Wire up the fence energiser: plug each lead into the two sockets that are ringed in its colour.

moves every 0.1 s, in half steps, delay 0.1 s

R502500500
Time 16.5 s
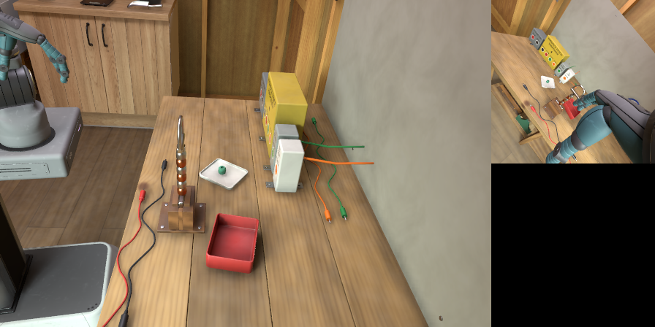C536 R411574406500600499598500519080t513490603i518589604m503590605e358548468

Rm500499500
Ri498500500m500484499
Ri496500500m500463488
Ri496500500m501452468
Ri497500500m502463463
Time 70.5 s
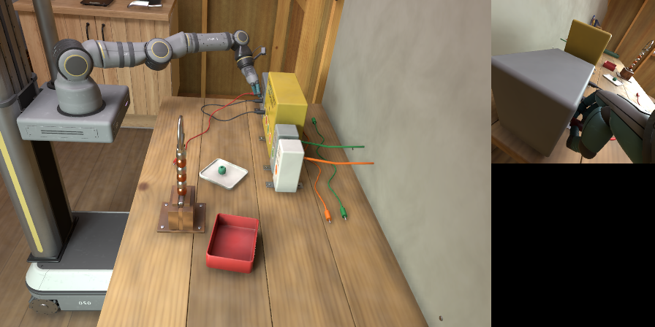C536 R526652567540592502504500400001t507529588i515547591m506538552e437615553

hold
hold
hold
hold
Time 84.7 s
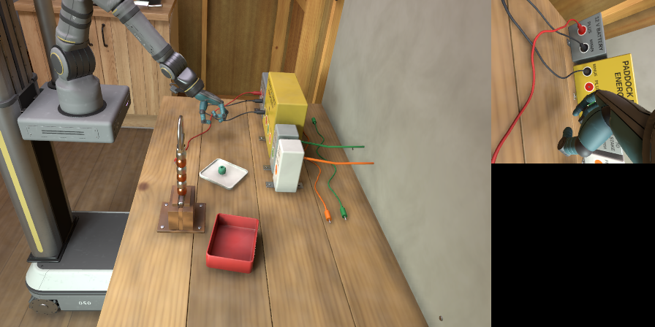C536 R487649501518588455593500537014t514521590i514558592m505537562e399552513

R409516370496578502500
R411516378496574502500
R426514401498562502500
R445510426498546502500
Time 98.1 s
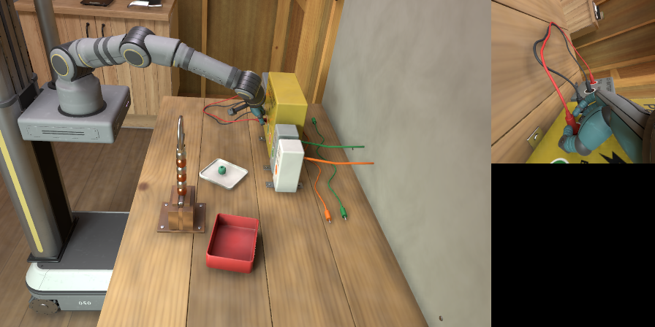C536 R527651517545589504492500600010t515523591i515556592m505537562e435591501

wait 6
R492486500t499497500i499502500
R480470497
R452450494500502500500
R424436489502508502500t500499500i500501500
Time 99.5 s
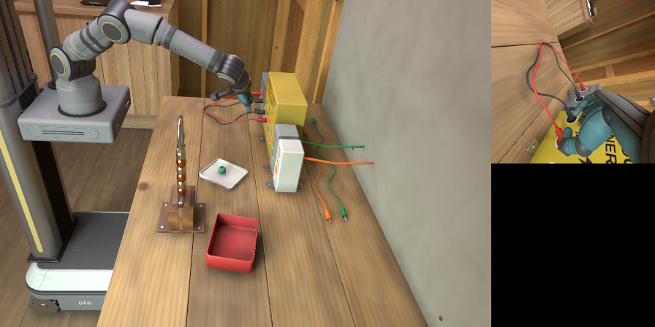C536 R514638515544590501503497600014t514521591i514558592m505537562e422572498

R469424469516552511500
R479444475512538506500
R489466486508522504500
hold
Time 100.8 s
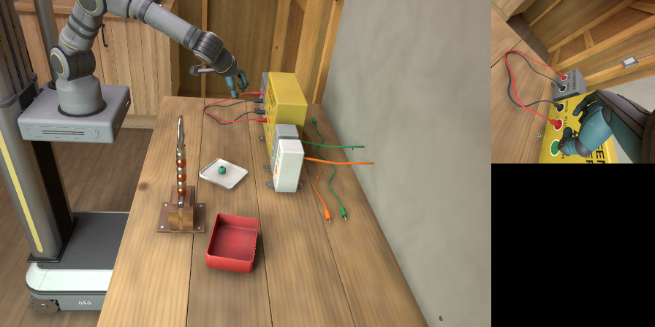C536 R507625507532595496545489589014t514521591i514558592m505537562e410560504

R499514470507558526500e506490548
R499504464507568524500e502488554
R500488458509574518500e498486556
R502472454512578512500e492484556
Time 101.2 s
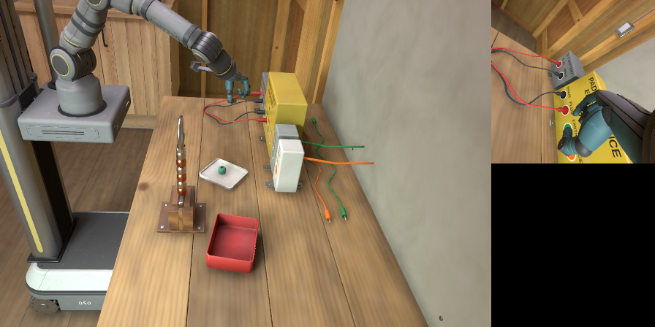C536 R506627503516598492572494569014t514521591i514558592m505537562e412559510

R502458454514576507500e488486554
R502448454516572501500e484486547
R502442458516566495500e480488541
R501442462516558493500e481488533
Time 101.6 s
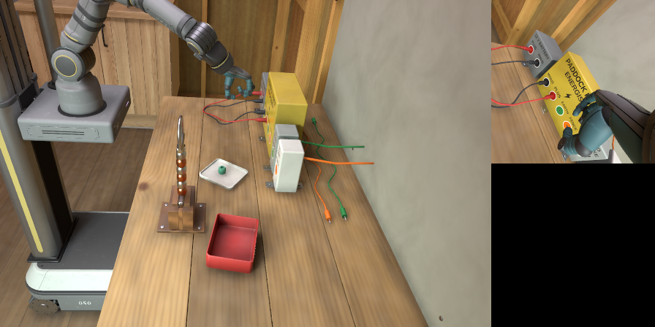C536 R506621496509599495594493534014t514521591i514558592m505537562e411557519

R501450470514546493500e483490525
R501462478512532492500e487492518
R501476486506520494500
hold
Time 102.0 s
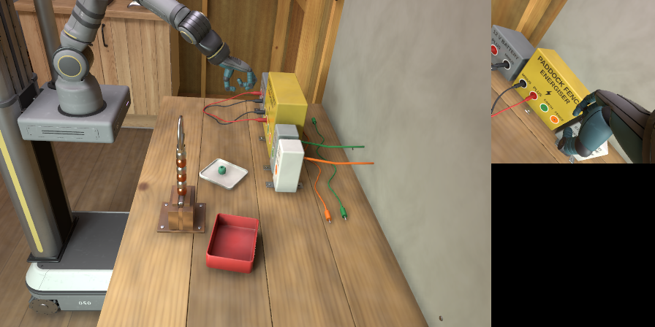C536 R506613491513599501599487509014t514521591i514558592m505537562e408555524

hold
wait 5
R500502500
hold
hold
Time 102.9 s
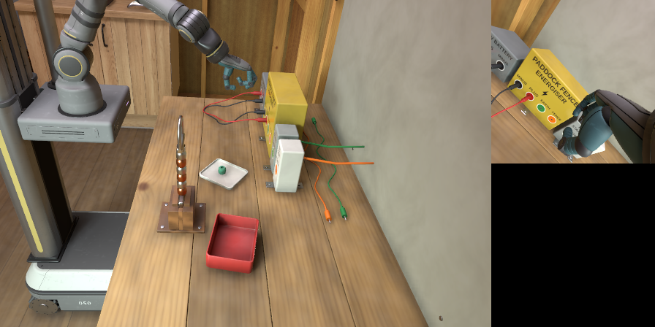C536 R506612491514599501599486506014t514521591i514558592m505537562e407555524

hold
hold
B502494500
B506484500
B511472500
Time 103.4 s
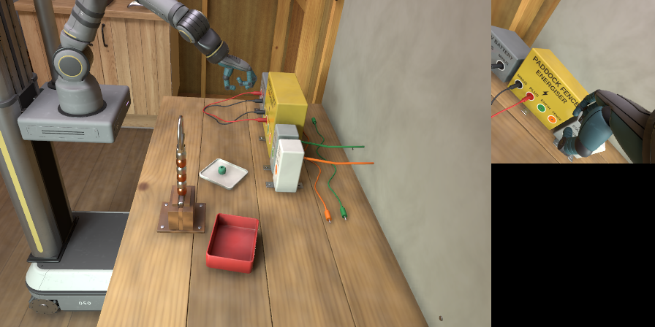C536 R506612491514599500599486506014t514521591i514558592m505537562e407555524

B515462500
B518453500
B520445501
B523440501
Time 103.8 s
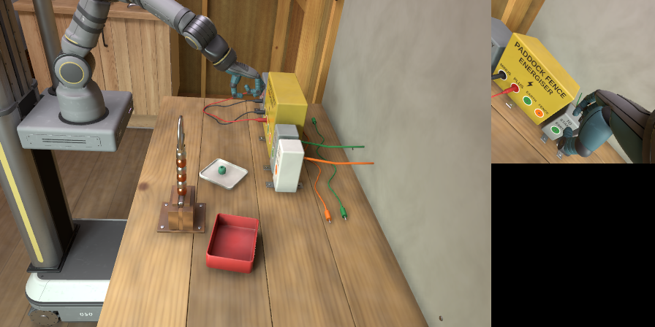C536 R512613476514599500599486506014t514521591i514558592m505537562e414555510

B524436501
R502500498 B525435500
B524436500
B523440500
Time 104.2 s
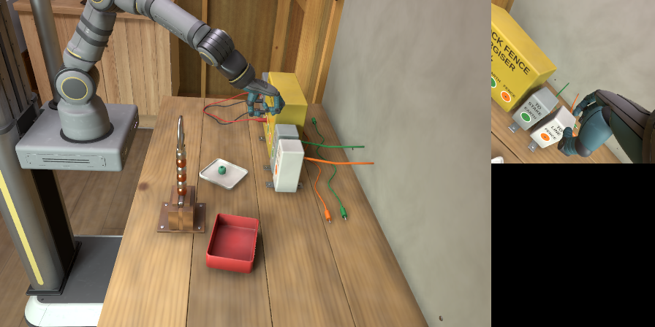C536 R523613452514599501599486507014t514521591i514558592m505537562e425555485

B521445501
B518453501
B515462500
B511472500
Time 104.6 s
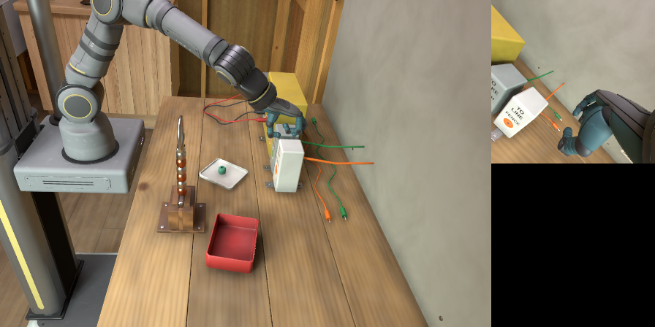C536 R534613429514599501599486507014t514521591i514558592m505537562e435555462

B506483500
hold
R498498504500500500500
hold
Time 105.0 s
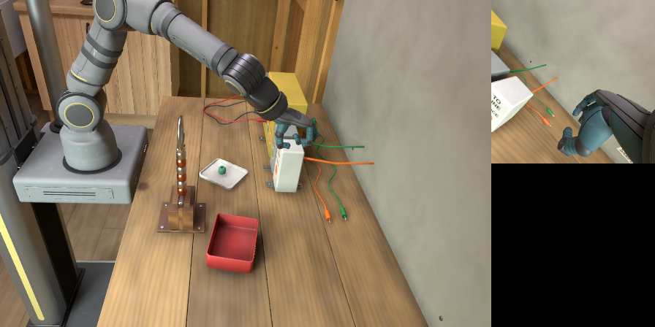C536 R537613421514599501599486507014t514521591i514558592m505537562e438555454

hold
hold
hold
hold
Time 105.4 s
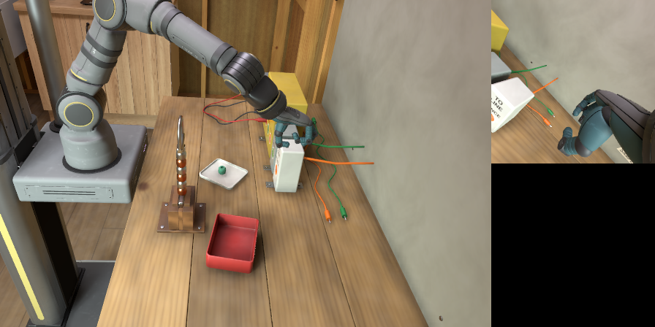C536 R537613421514599501599486507014t514521591i514558592m505537562e438555455

R520506499
R542516498
R574546497
R594578498
R598612498
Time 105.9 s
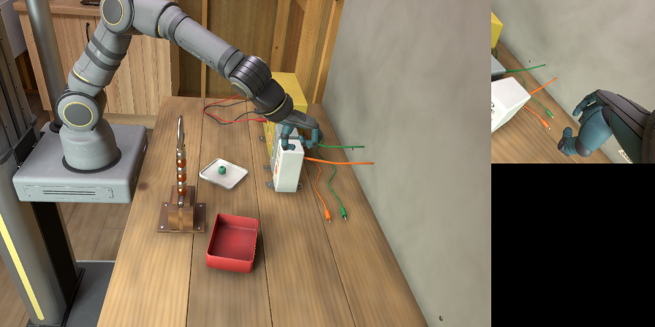C536 R542615421514599501599486507014t514521591i514558592m505537562e443558454

R592634498
R576648497
R560650496
R542628498
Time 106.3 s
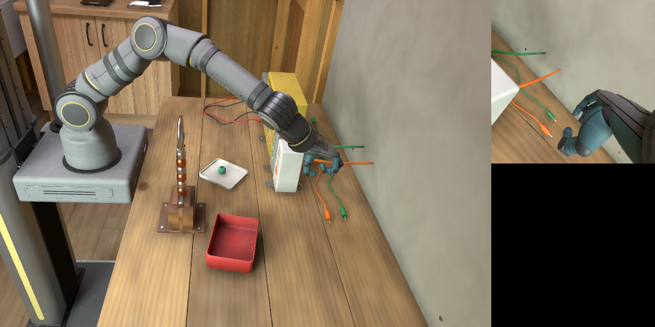C536 R557634421513599501599487507014t514521591i514558592m505537562e458571451

R526598499
R514558499e522536495
hold
R502510498
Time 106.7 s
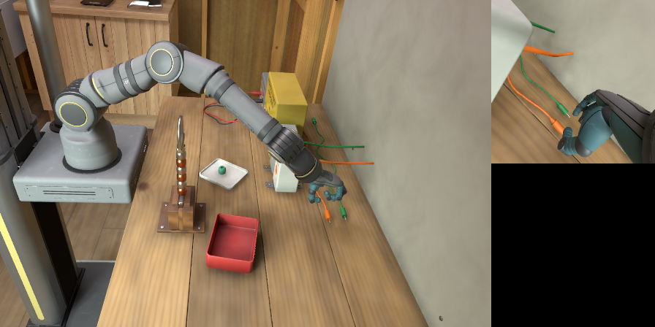C536 R562652420514599501599486507014t514521591i514558592m505537562e465580448

hold
hold
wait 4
R500498502
hold
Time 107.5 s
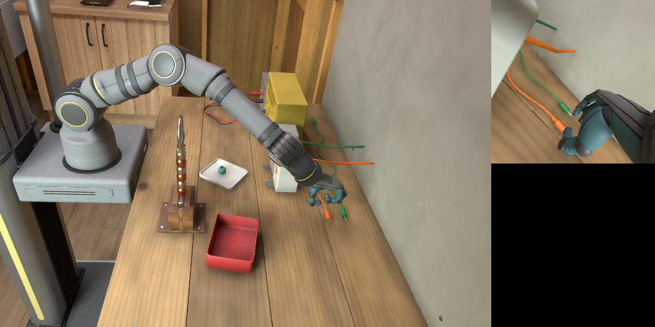C536 R563653420514599501599486507014t514521591i514558592m505537562e466582448

hold
hold
hold
R508514500500506500500
R516530501502508500500
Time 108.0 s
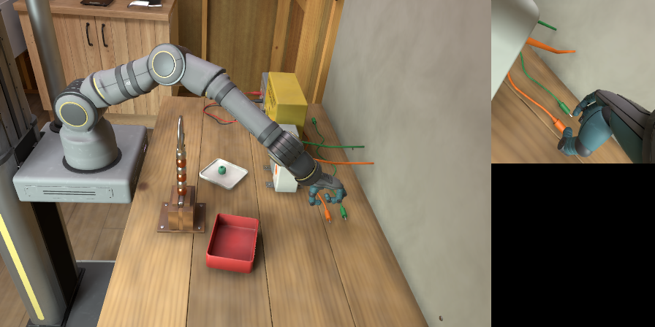C536 R563653420514599501599486507014t514521591i514558592m505537562e466581449

R518548501502510500500
R516554501500508500500t500503500i500497500
R508548500t501505500i501495500
R504534500i501495500
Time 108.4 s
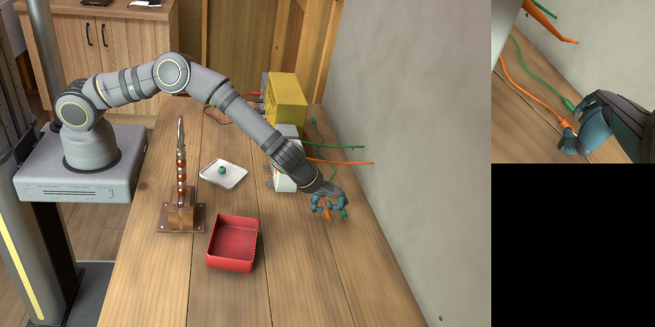C536 R565660421514599501599486502012t514522591i514557592m505537562e468586448

R500518500i501495500
R500508500i500495500
Rt500501500i500495500
Rt500502500i501495500
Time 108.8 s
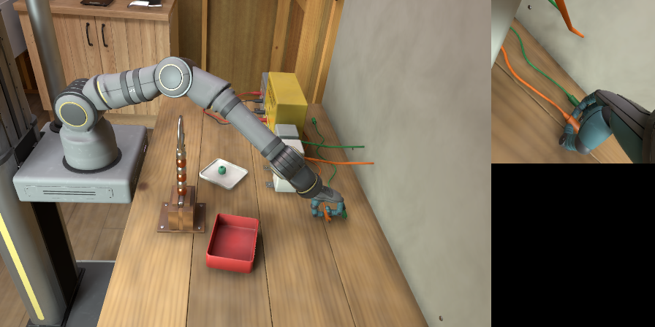C536 R565663421514599500599486501005t515526591i515551592m505537562e469588448

Rt500499500i500499500
Rt500501499i500498499
R498500498t500503498i500496497m500500497
R492500496t500504498
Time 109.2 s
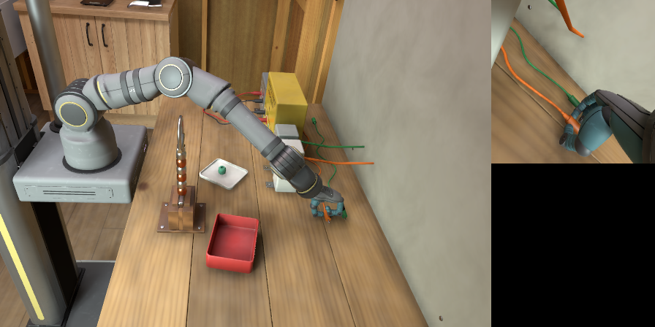C536 R566663421514599500599486501005t515526590i515549592m505537562e469588448

R488500492t500505498i501495498
R484500487m500500497
R481500485t501504499
R477500483m500500497
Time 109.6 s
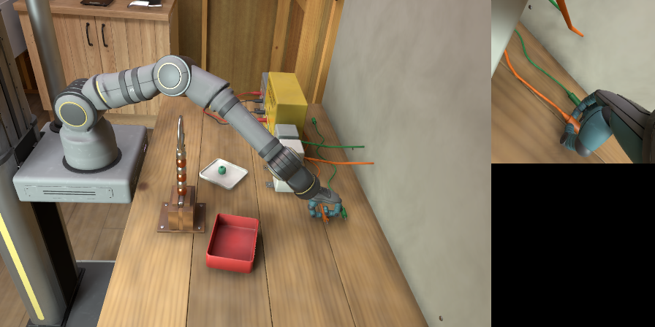C536 R564663419514599500599486501003t515527590i515549591m506537558e468587447

R475500485m500500497
R473500483496500502500
R473500481486502503500t500503499m500500498
R473500481472502505500
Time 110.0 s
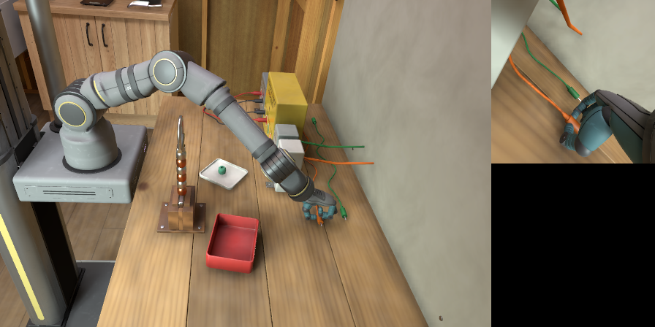C536 R560663417514599499599486501004t515526590i515548591m506537555e467584446

R473500481458502506500
R471500481450502506500
R471500483448504508500
R471502481448504508500
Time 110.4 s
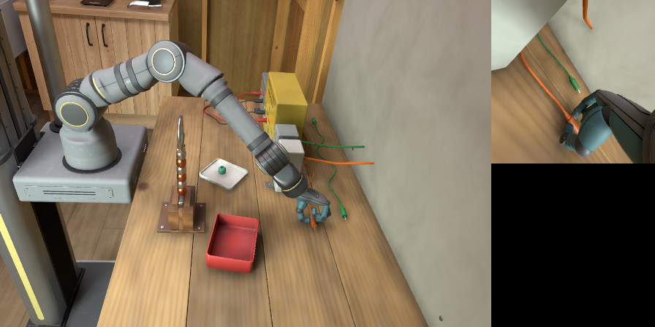C536 R555663413510597478599490503004t515526590i515548591m506537554e465580450

R473502483450504508500
R473502483452504506500
R475502485456502506500
R477502485458502506500
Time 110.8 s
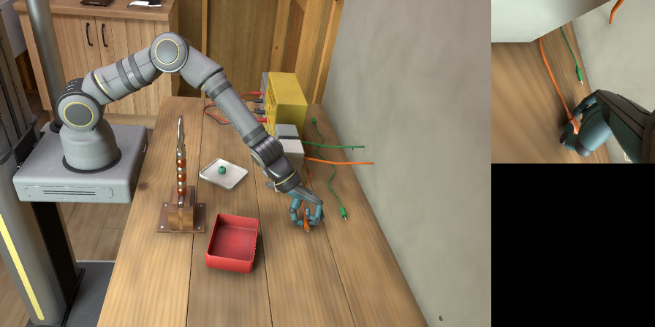C536 R550663410505588452600495502003t515527590i515548591m506537554e464579460

R481502485462502507500
R482502487468502505500
R486500491476502503500
R492500494484502501500
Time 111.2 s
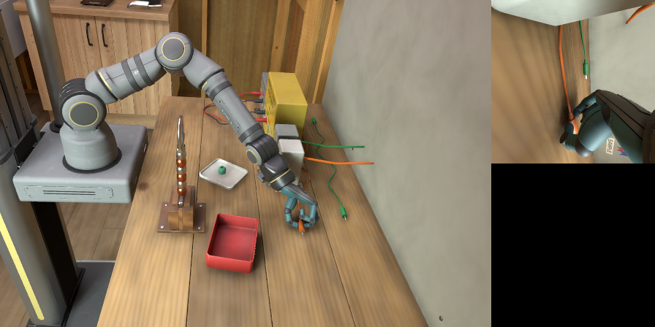C536 R547663408502577436600499502003t515526590i515548591m506537554e465584471

hold
hold
hold
hold
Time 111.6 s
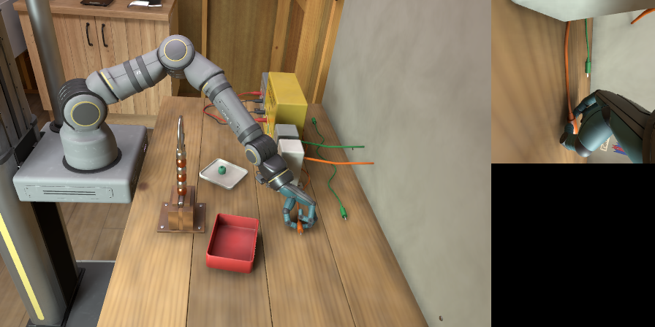C536 R546663407501573432600500501004t515526590i515548591m506537554e465587476

R500482498t501505498
R498458494t501508497i501492496
R493424478498496504500t501511495i502489494
R486400457496492508500m500501499e480454489
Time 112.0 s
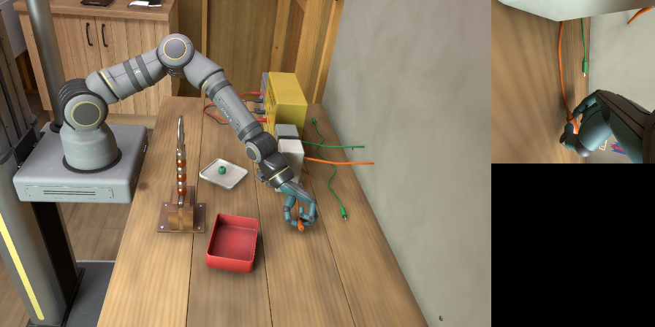C536 R546659407501573432600500501003t515527590i515548591m506537554e464586477

R480386435494488512500t501512495i502489494e479446475
R477382423491488514500e479446465
R475382417489486516500m500500499e480450457
R473384415489486516500i499489493e482454455
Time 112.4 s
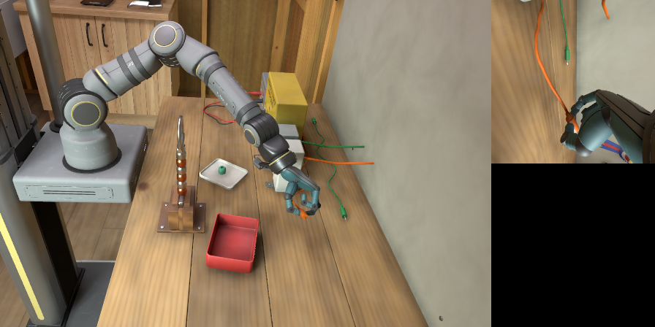C536 R543642397501571429600506507002t514528590i519548592m506538553e461579474

R471384413489486516500
R471384411487486514500
R471388409488486510500
R470390407488486506500
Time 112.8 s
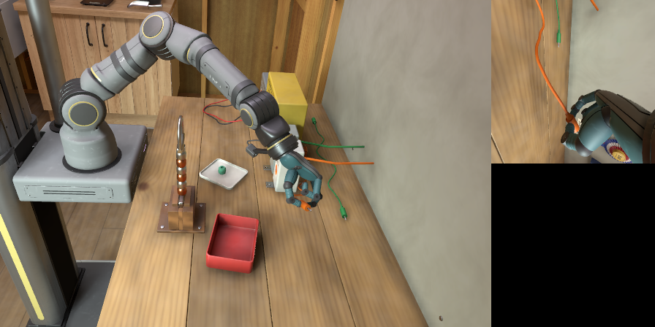C536 R539623383501566425598515514002t514528590i518548592m506538553e458571466

R468394403488486502500
R466398399488486496500
R466402395488486490500t504511495
R464406393489486486500e473478427
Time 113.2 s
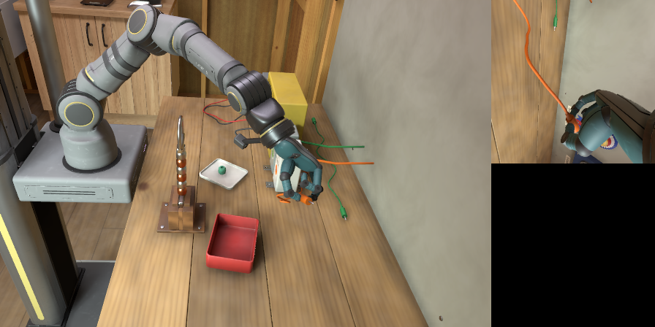C536 R533606368506561421596517521002t514528590i518548592m506538553e454566456

R464410391489486482500
R462414386489486478500
R460418384489486472500
R459422380491486468500
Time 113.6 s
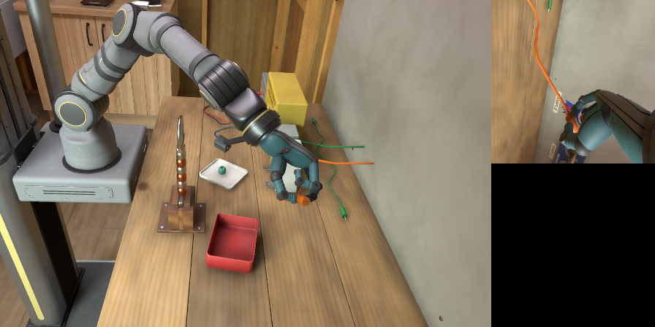C536 R528592350518555419596509527003t516527590i518548592m506538553e449563444

R459426378491486464500
R461430380493486462500
R464444397493488466500
R471458421495490474500
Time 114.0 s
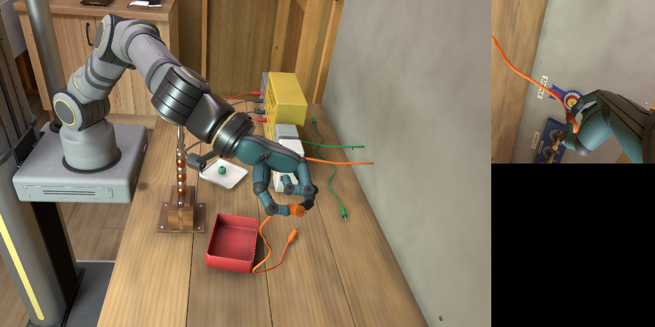C536 R522580332534547418594492535003t516527590i518548592m506538553e445564430

R482474451497494484500
hold
hold
R500498498500500498500
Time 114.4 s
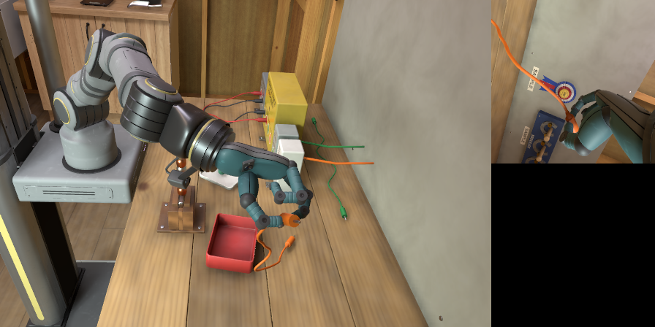C536 R519576323541542419591485538003t516527590i518548592m506538553e443569420

hold
hold
hold
R502500502
R502500506
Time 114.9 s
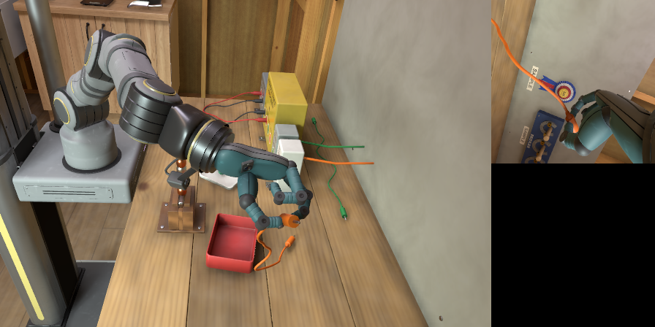C536 R518575323541541419591484538003t516527590i518548592m506538553e442569420

R503502522502498502500
R506504544504494502500
R511508578506488504500e492460556
R514512611508482506500t503512495i499488493
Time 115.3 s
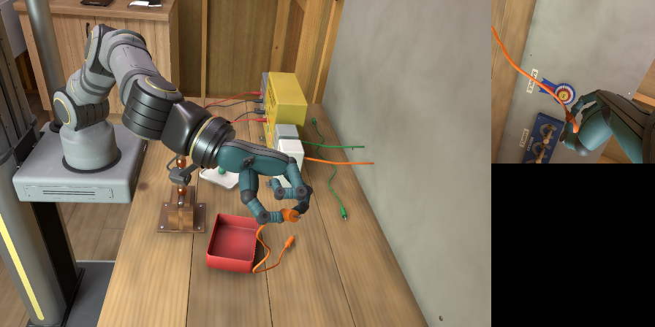C536 R519576327542543420591484539003t516527590i518548592m506538553e442567422

R517514631508480508500
R517516641510478508500
R518518645510478508500
R518518645510478508500
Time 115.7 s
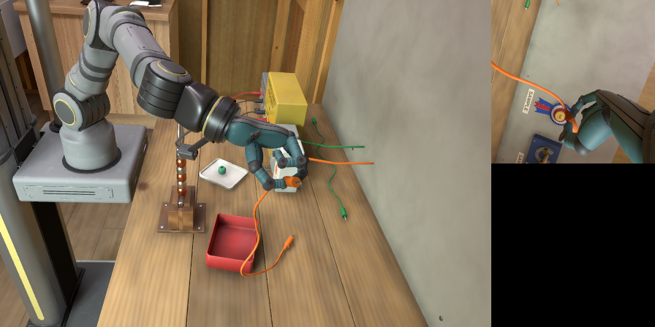C536 R522578347549547427586485548003t517527590i518548592m506538553e439559434

R518518645510478510500
R518518645510478510500
R519518643510478510500
R518518645508478510500
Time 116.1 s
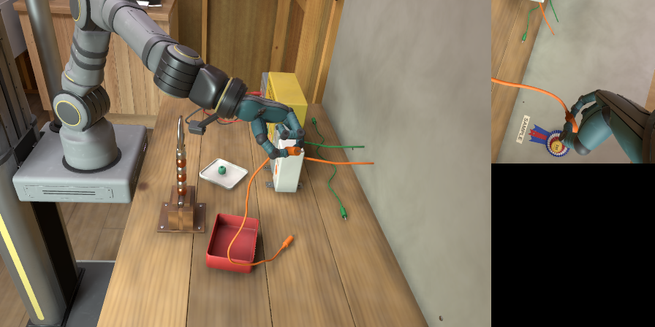C536 R526581371555553435581487557003t517527590i518548592m506538553e431552443

R514516645508478510500
R508514644508478512500
R498512644508476512500
R490510644508476512500
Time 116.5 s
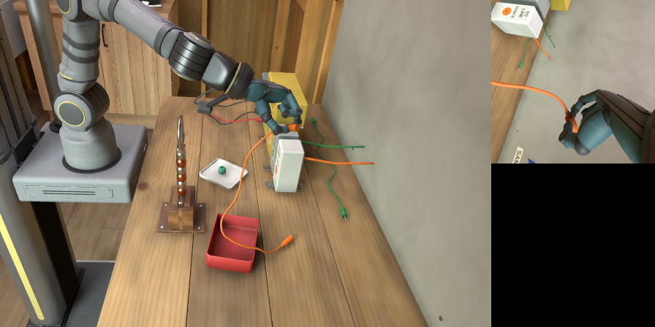C536 R528584394559559444574489566003t517527590i518548592m506538553e422549448

R479506641508478510500
R471504641508478510500
R465502641506478512500
R463502641506478512500
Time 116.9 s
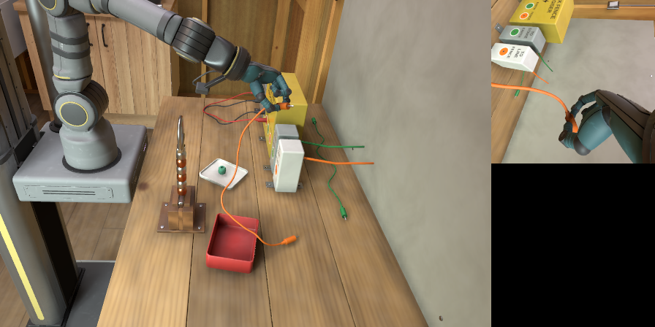C536 R526585417561564454566490574003t517527590i518548592m506538553e412548451

R461502641506478512500
R461502641506478512500
R461502639506478512500
R463502639504478512500
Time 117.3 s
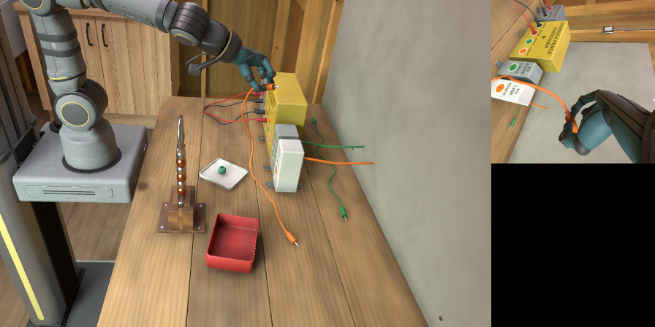C536 R520586440562569463557492581003t517527590i518548592m506538553e402548452

R463502639504478512500
R463502641504476512500
R463502641504476512500
R463502641503478514500
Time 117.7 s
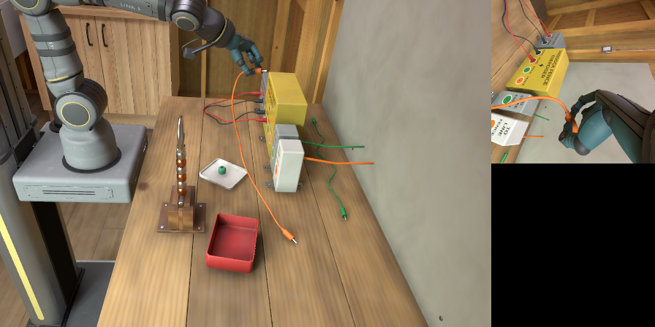C536 R514587463562574472548493588003t517527590i518548592m506538553e397548453

R463502639503478514500
R463504639504478512500
R463510639504476512500
R467520633501476514500
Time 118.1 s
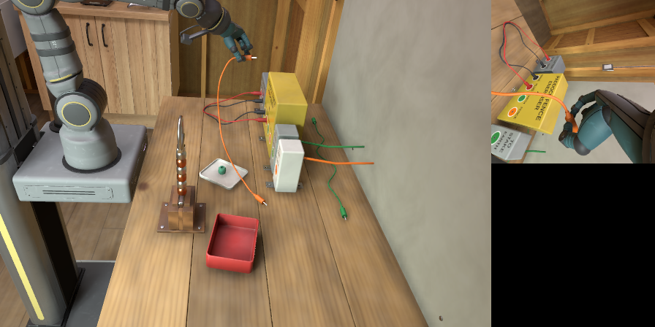C536 R508587486559578481537495593003t517527590i518548592m506538553e397549454

R478550609501472516500
R493586578501472516500
R511616534501472516500
R522632501499474514500
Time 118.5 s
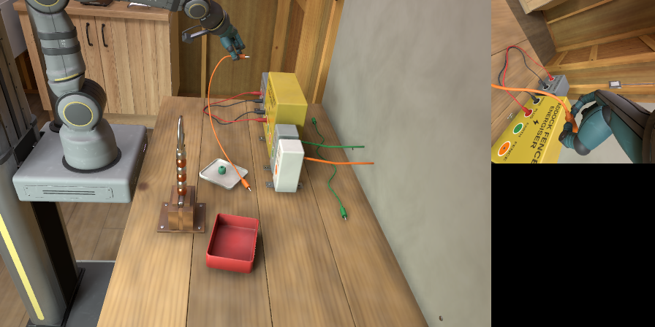C536 R505596503555583489523497597003t517527590i518548592m506538553e402548455

R529638479499476514500
R531640469500478512500
R531642467500478512500
R531640465498478512500
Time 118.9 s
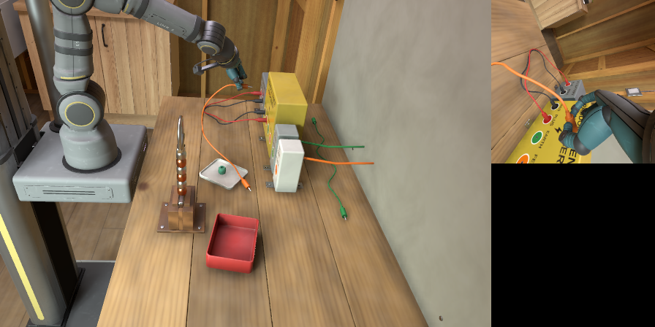C536 R509618501549587496511499599003t517527590i518548592m506538553e414548456

R533640465498478512500
R533634467498480510500
R535610475498484508500
R537578483
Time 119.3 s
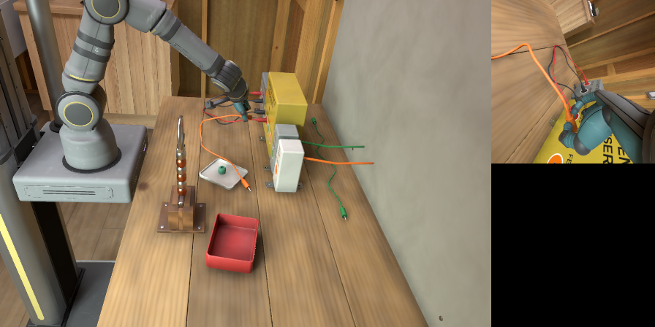C536 R514640496543590500499500600003t517527590i518548592m506538553e431552459

R526544491500494502500
hold
R506506498
hold
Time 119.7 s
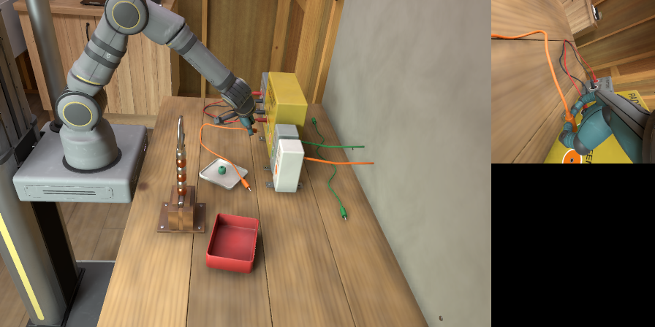C536 R518648495542591502495500600003t517527590i518548592m506538553e441556459

hold
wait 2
R510504488500500494500
R521508477500502490500
R529514467501502486500
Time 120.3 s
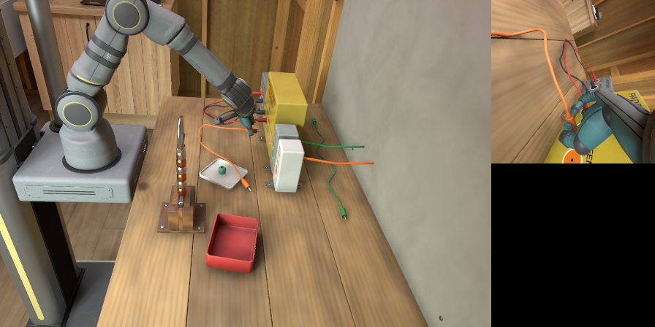C536 R518648495542591502495500600003t517527590i518548592m506538553e442556459

R529514465501502484500
R523510475
R513504484
hold
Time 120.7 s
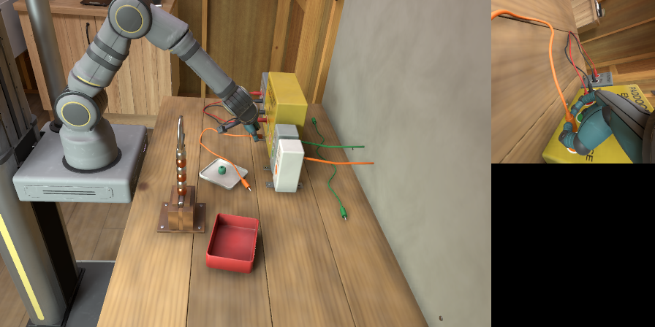C536 R523650490549587501496500600003t517527590i518548592m506538553e444558457

hold
hold
R502500500
R506500500500498500500
